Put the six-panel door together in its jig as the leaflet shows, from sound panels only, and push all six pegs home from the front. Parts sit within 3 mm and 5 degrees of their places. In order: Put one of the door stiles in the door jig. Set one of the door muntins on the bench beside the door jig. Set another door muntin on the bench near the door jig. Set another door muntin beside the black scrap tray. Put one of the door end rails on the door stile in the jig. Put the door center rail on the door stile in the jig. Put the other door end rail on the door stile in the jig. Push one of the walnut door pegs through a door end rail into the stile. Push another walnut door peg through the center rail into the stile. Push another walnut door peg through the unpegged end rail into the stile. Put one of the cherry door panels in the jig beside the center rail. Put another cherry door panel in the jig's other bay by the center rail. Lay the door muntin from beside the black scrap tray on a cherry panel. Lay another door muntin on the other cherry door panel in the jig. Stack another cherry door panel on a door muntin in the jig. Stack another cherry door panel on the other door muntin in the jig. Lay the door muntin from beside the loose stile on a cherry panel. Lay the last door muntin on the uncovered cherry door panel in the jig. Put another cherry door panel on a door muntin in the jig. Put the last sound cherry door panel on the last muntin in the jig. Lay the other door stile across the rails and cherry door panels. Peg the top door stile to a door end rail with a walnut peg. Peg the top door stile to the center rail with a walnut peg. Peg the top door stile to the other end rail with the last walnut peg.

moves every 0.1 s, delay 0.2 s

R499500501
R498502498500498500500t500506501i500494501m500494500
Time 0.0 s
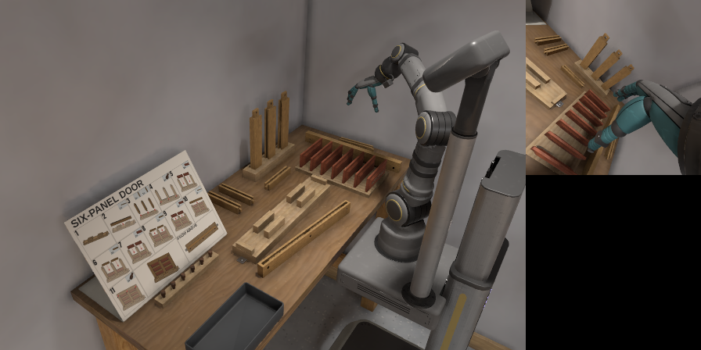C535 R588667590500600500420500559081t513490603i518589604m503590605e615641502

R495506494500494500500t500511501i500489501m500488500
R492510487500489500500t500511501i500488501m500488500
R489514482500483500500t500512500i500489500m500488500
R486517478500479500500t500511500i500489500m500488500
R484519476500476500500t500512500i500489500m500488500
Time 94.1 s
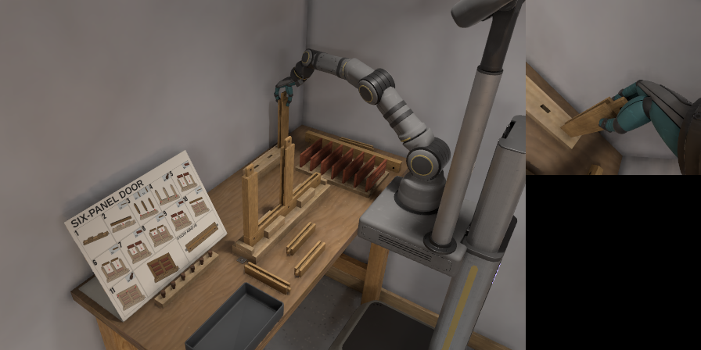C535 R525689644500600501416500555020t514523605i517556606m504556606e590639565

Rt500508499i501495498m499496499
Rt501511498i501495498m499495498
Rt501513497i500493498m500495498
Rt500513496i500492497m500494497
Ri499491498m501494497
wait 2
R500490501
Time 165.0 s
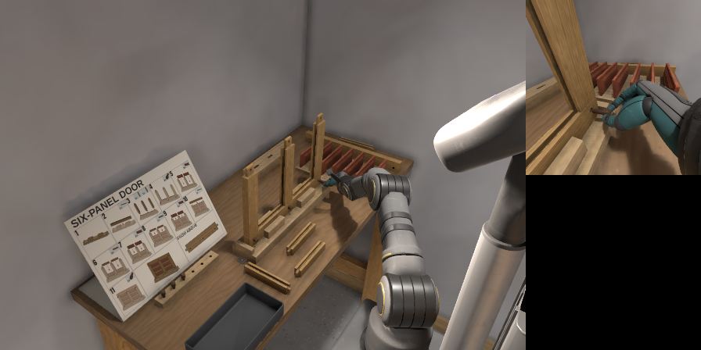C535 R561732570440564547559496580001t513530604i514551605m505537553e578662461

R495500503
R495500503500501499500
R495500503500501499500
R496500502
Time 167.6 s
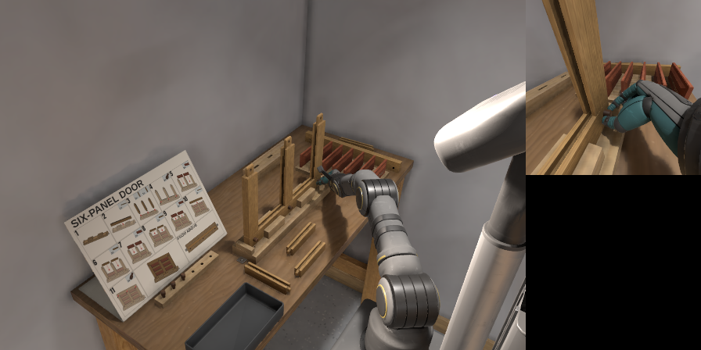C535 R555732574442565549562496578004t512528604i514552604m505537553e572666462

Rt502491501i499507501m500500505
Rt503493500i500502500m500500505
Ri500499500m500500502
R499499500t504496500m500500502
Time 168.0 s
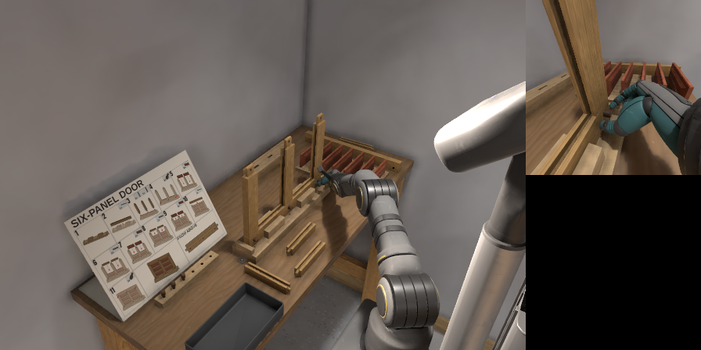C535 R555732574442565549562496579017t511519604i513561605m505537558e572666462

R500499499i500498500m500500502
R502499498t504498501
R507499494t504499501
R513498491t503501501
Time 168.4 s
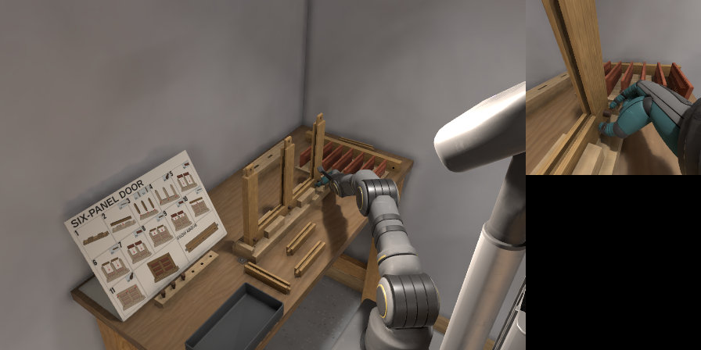C535 R555732574442565549562496579020t512516604i513560605m505536561e572666462

R515492489500498499500t500503500
R515482489500496497500t498504500
R513468487500492495500
R511454483501488493500t498502500
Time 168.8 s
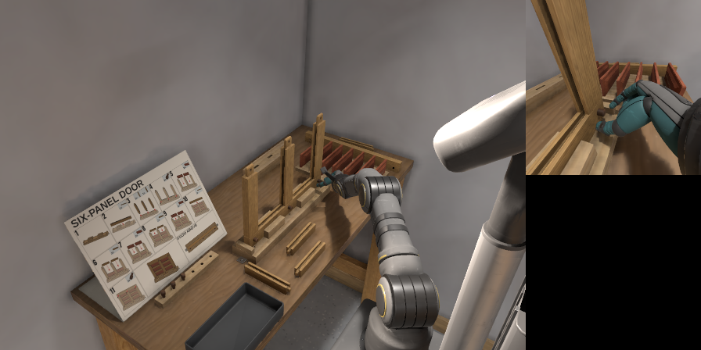C535 R558732572442565549562496579020t515516605i513560605m505536562e574663461

R506444476501484490500
R498438468502481488500
R488439461502479486500
R479442455502478486500
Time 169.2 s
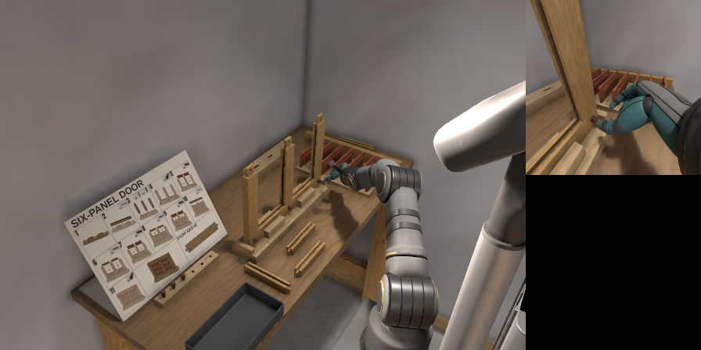C535 R562723568441568544555493583017t513519605i513560605m505536562e583652457

R472446452501477485500e544476463
R469447452501476485500e544485465
R471443454502477486500e543493468
R475439457502478486500
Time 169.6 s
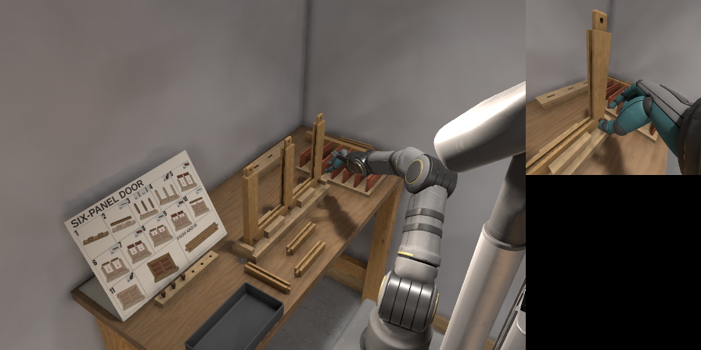C535 R557703554444576531532485594017t513519605i513560605m505536562e595640445

R482438462502480488500
R488441468501482489500
R494450477501485492500
R498462484500489494500
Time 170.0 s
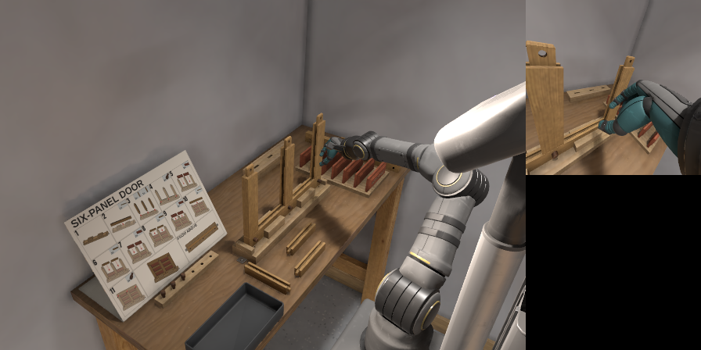C535 R550688542449583522510481598017t513519605i513560605m505536562e606638436

R499476491
hold
hold
hold
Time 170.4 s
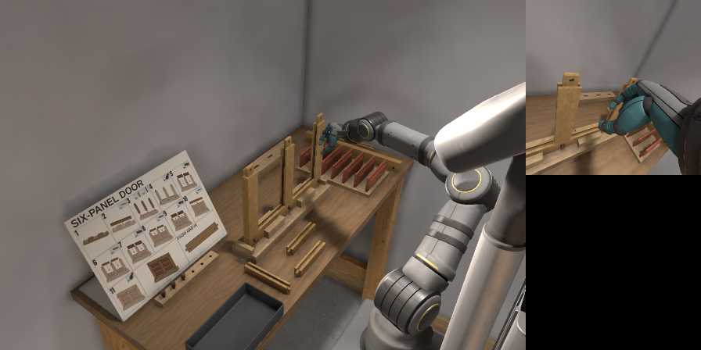C535 R548673534455588515493479598017t513519605i513560605m505536562e610638432

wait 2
Rt500497501i500504501m500500504
Rt500488501i500512501m499502516
Rt500478500i503522500m498519535
Rt500475498i503521499m498546538
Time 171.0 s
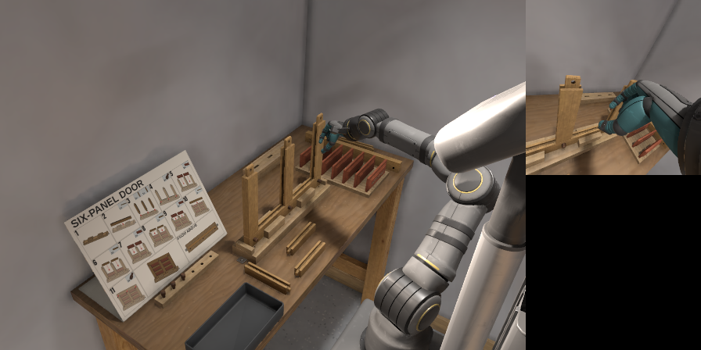C535 R548671533455588514492480598018t513518605i513561606m505536563e611638432

Rt500481497i504517498m499546527
Rt500489498i503510498m500534509
Rm500518501
hold
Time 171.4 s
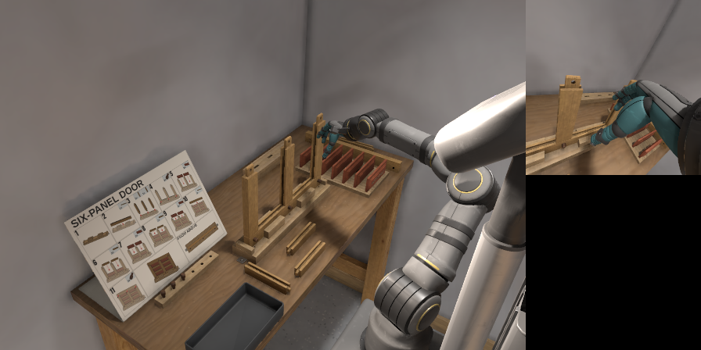C535 R548672533455588514492480598071t513494604i516584605m503571605e611638432

Rm500505500
B500497500
B501490500
B502480500
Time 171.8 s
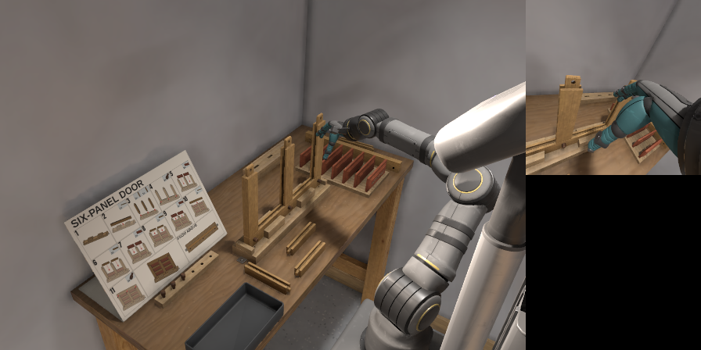C535 R548672533455588514492480598081t513490603i518589604m503589606e611638432

B503471500
B503463500
B504456500
B505449500
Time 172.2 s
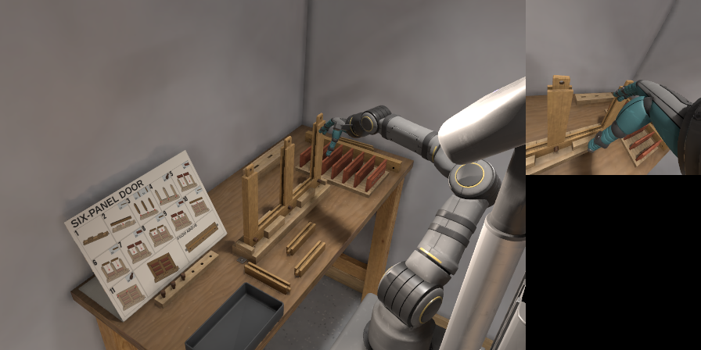C535 R552671540455588515492480598081t513489603i518589604m503590606e614638439

R500500502 B505443499
B505438499
B506434500
B507431500
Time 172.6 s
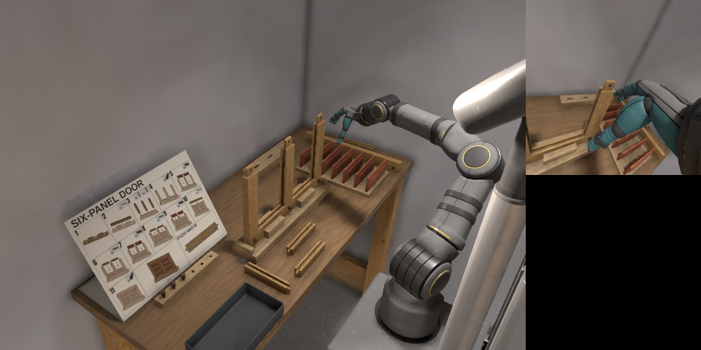C535 R561671555455588515492480598081t513489603i518589604m503590606e625638457

B507429500
B506428500
R500500500 B506429500
B506431499
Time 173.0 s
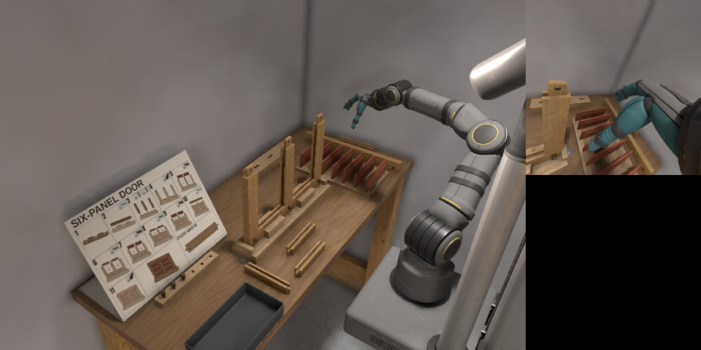C535 R578671583455588514492480598081t513489603i518589604m503590606e640638482

B506435499
B506439500
B505443500
B504449500
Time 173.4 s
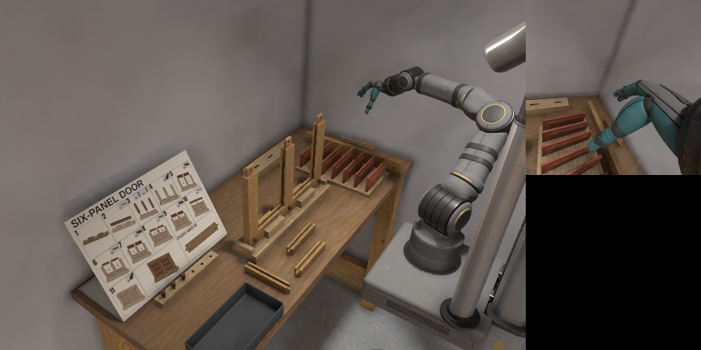C535 R594672609455588514492480598081t513489603i518589604m503590606e655638507

B504457500
B504465500
B503473500
B501481500
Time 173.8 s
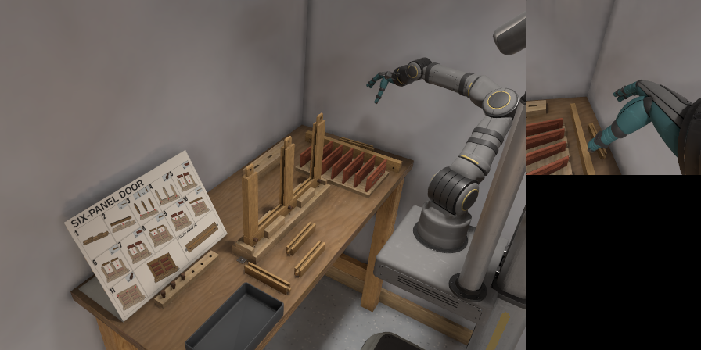C535 R605672628455588514492480598081t513489603i518589604m503590606e667638526

B500490500
hold
hold
hold
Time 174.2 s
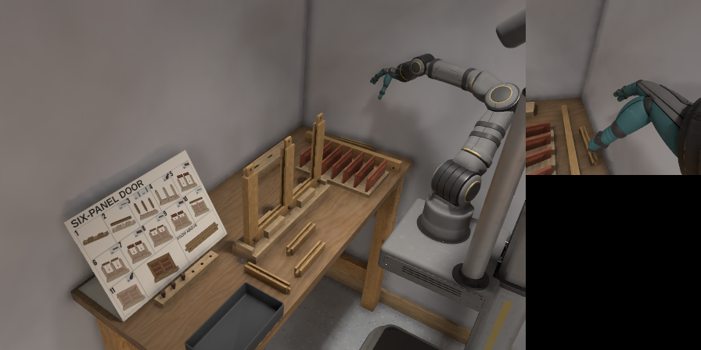C535 R610672635455588514492480598081t513489603i518589604m503590606e671638534

hold
hold
hold
R491506499500497498500t500508501i500497501m500497500
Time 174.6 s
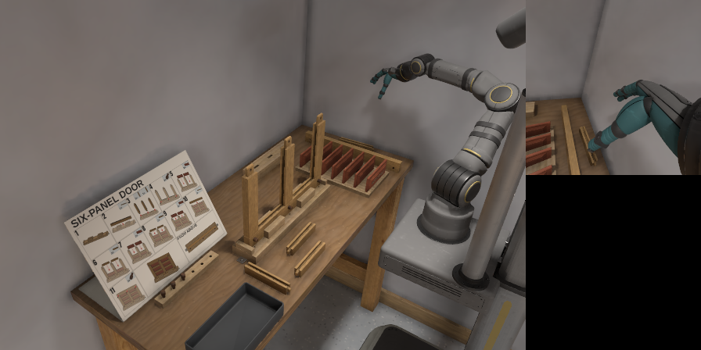C535 R609671635455588515492480598081t513489603i518589604m503590606e671638534

R482514498500495496500t500513501i500491501m500491499
R469525497501490494500t500515501i500489501m500489500
R459533497501486491500t500513500i500488500m500488500
R451539496501482489500t500512500i500489500m500488500
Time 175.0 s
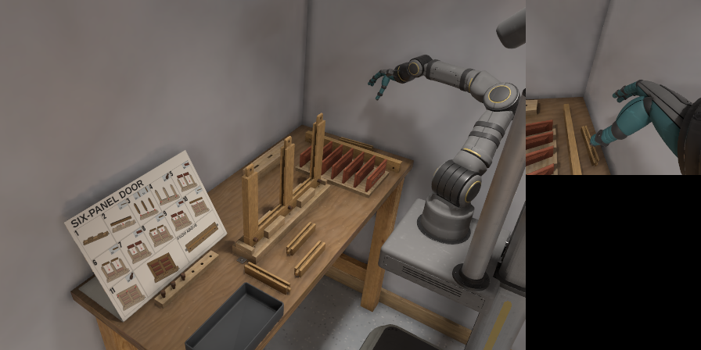C535 R607674634456589513489480597072t513498604i518583606m503584605e671638534

R448541496501480487500t500513500i500488500m500488500
R447543495502479487500t500508500i500488500m500488500
R447542495502479486500t500506500i500489500m500488500
R448542495502479486500t500503500i500495500m500495500e471525532
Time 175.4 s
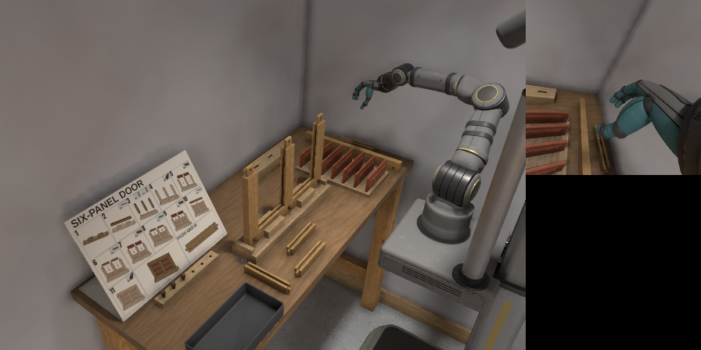C535 R592686633465593507468482593043t513513605i518569605m503570605e666642542

R448542495502479486500t500503500i500496500m500495500
R448542495502479486500t500501500m500499500
R447543495502478486500t501509498i500492498m500496499
R446544494501479487500t500502500i500498500m500499500
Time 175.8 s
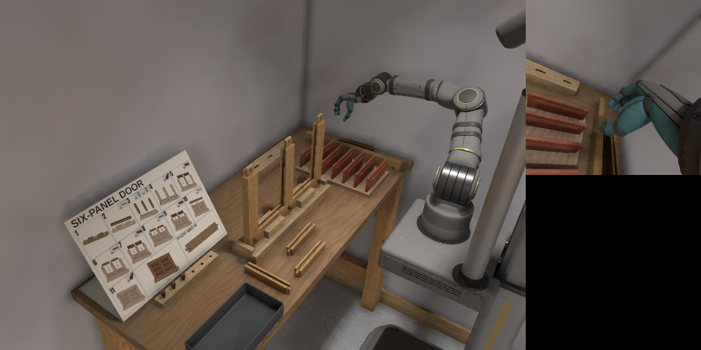C535 R579697632477597502448486584032t513517605i517561605m503562605e657649552

R447544494501479487500t500508498i500495499m500496499
R451540494501482489500t499497501i500503501m500501501
R459536495502485491500m500501500
R470528496501490494500
